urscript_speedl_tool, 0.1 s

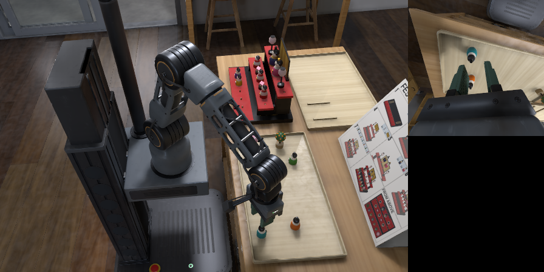R 111 865 529, -1 100 1, -46 -1 89, 34. Base. Camera 962, -4 72 70, 100 6 0

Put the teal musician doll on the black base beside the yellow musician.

speedl(in_tool([0.005, -0.015, 0.002, 0.10, -0.01, 0.12]), a=5)
rq_move(163)
set_base([0.000, 0.000, 0.00])
